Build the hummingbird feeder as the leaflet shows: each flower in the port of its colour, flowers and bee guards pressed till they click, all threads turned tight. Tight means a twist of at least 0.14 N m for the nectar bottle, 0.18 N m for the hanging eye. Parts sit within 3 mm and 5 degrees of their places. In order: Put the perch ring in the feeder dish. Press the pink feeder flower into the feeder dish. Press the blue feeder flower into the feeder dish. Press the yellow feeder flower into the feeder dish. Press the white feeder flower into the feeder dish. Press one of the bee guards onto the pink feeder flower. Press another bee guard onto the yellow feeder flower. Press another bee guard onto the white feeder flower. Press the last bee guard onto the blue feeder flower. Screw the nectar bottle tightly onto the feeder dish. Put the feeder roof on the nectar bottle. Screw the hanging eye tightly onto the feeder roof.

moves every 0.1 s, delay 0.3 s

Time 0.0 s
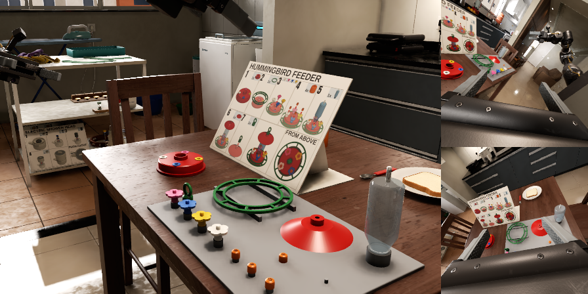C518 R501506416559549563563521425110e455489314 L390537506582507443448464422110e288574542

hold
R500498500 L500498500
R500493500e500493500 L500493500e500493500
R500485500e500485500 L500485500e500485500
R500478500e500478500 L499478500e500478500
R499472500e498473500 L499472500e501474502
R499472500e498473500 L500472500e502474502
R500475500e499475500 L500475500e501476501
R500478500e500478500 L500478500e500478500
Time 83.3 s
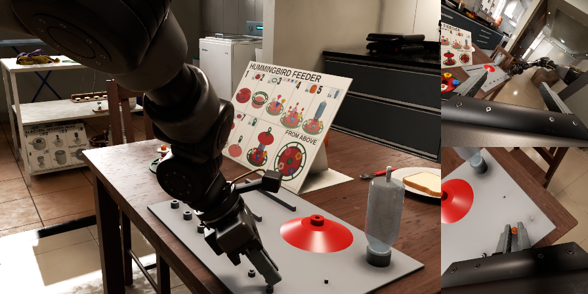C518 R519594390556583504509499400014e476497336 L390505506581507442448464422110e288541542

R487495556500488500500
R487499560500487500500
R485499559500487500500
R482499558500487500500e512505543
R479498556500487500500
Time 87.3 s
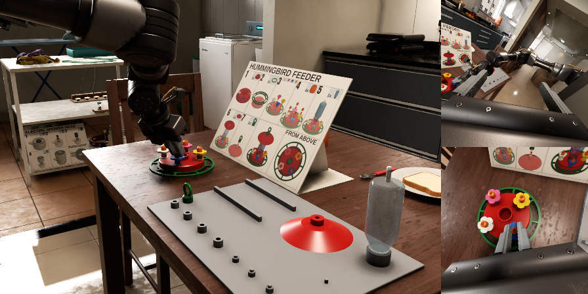C518 R472593516529582549586499450014e470510427 L390505506582507442448464422110e288541541

hold
hold
R500500500500500500511
hold
hold
hold
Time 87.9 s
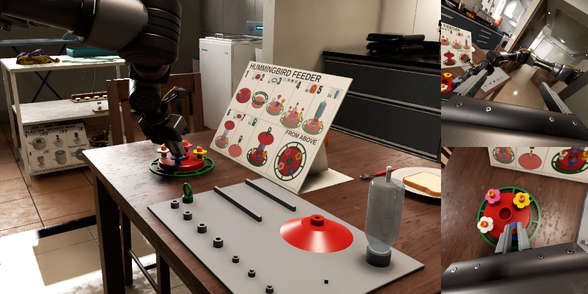C518 R472593516528583548587500450014e470510427 L390505506582507442448464422110e288541542

R500498500
R500488500
R501478497499500500540
R508473485496498499540
R515474470493495498537
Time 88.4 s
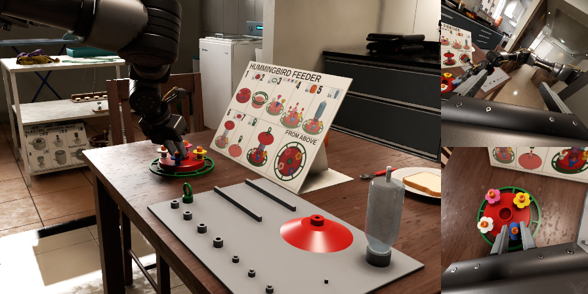C518 R472592516528583548587500450025e471509427 L390505506582507442448464422110e288541542

R521479458490493497500
R525484450488492497500
R527487447487491496500
R527488446487491496500
R526488447487490497500e513478468
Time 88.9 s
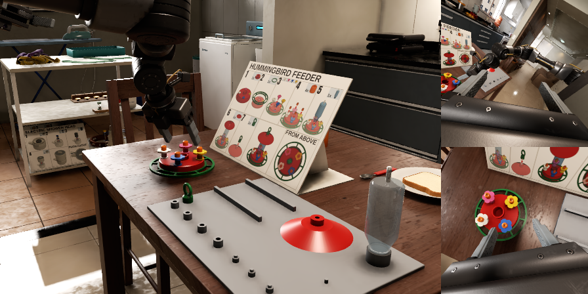C518 R478580504528586542590492456076e478499417 L390505506581507442448464422110e288541542

R526488446487490498500e511477468
R526487446487490499500
R526488446488490500500
R526488447489490501500
R526488447489490502500
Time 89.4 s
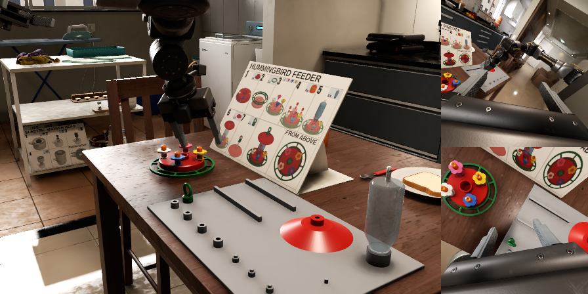C518 R491574478527592527594479474076e485488401 L390505506582507442448464422110e287541541

R526487448490490503500
R526486448490490503500
R525487448491489504500
R525487448492489504500
R525487448493489505500
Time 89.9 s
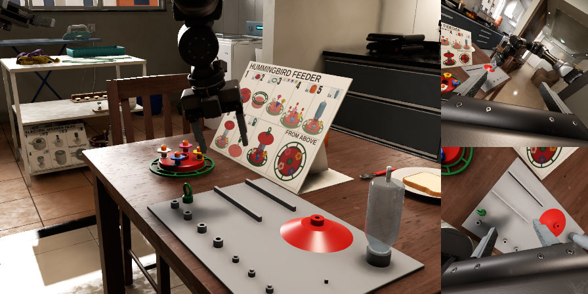C518 R504568452521597515598479495076e487482382 L390505506581507442448464422110e287541541

R525486449494489505500e497487473
R524487449495489506500e496483476
R524487450496489506500e496487479
R524487450496489506500e496490482
R524487451496489506500e497489490
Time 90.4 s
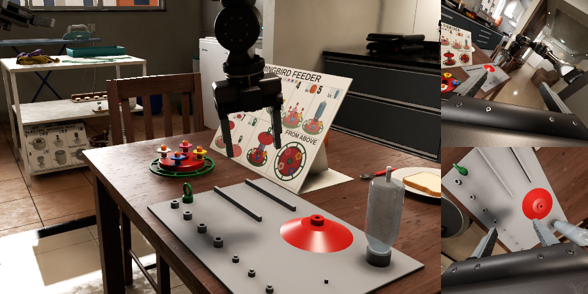C518 R518561423510599505598489518076e486476367 L390505506581507442448464422110e288541541

R520489459496491505500e498489497
R515492469497493504500e499492501
R508495483
R503497494
hold
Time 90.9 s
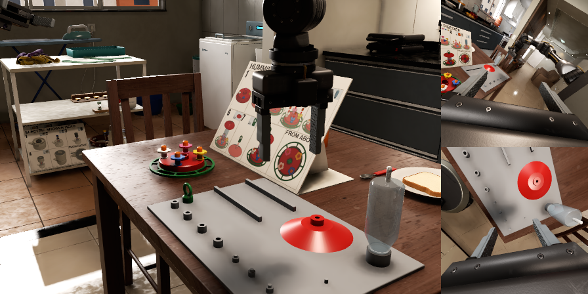C518 R528556403501600501594499533076e485471362 L390505506582507443448464422110e288541542

hold
B503500499
B512500497
B525500494
B538500492
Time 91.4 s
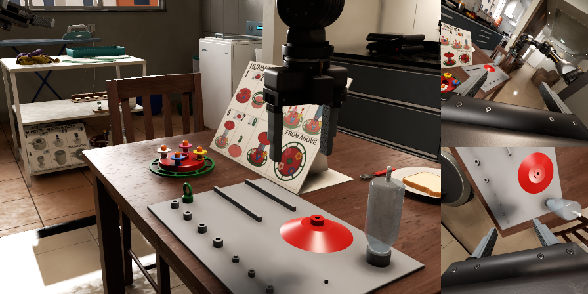C518 R529555400500600500594500535076e485471362 L390505506581507442448464422110e288541542

B549500489
B557499487
B560499485
B561499486
B561499487
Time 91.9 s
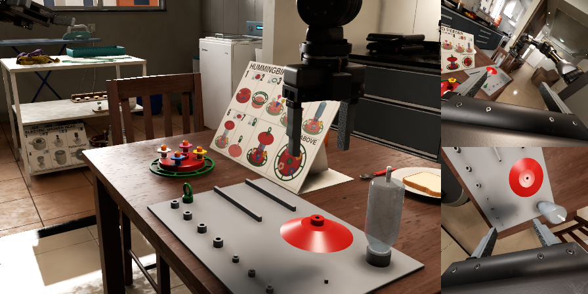C518 R544555409500600500595500532076e498471373 L409505520579507440445464424110e308541559

B557499488
R500500500 B549500489
B540500491
B527500493
B514500496
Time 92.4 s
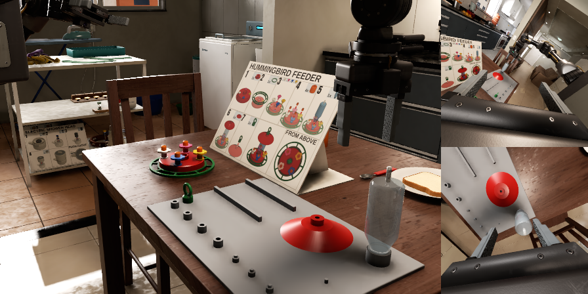C518 R565555422500600500596500527076e517471387 L436505539576507436442464427110e336541583

B504500493
B500500482
B499500471
R501501498 L502500499 B500500471
B500500483
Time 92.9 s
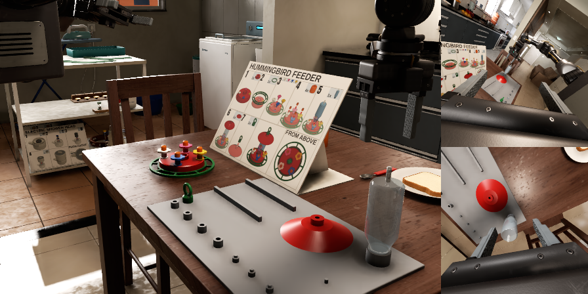C518 R569554420500600500597500524076e520471387 L444505542574507433439464429110e346541589

R500500501 L500500501
hold
hold
R500500500
hold
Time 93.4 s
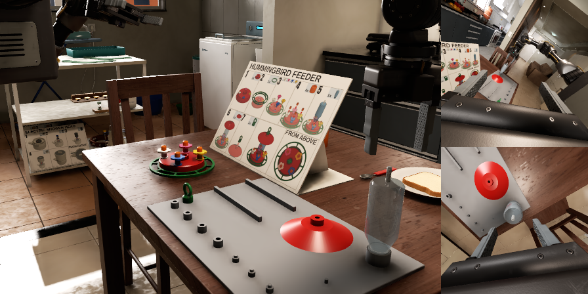C518 R567555409500600500598500519076e517471379 L449505537570507429436464433110e354541591

hold
hold
hold
hold
hold
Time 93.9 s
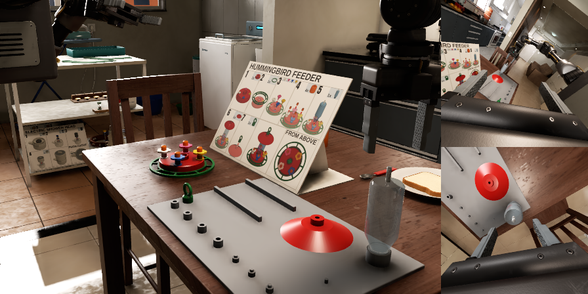C518 R567555409500600500598500519076e517471380 L449505538570507429436464432110e354541590

R499511500
R498521501
R498530501
R500533501
R500535500
